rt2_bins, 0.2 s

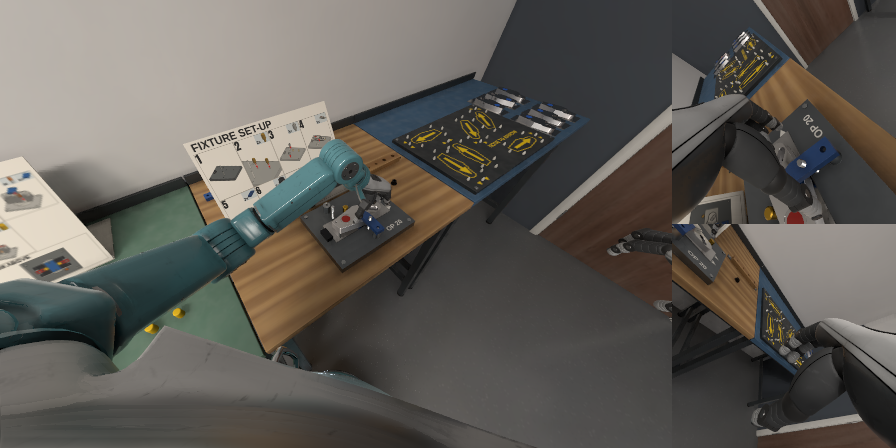R 397 -420 238, 36 -19 -91, 85 46 25, 77, tips 16 1 124, 24 93 125, 7 93 126. L 544 29 109, -1 0 -100, -77 64 1, 70, tips 15 12 123, 16 -102 125, 6 -44 75. Base. Camera 112 20 574, 60 16 -78, 26 -97 0

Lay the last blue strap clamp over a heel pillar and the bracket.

0 128 128 128 128 128 128 51 128 128 128 128 128 128 128 128 128 125 134 130 127 126 130 85 128 124 129 127 135 129 128 128 128 128 128 128
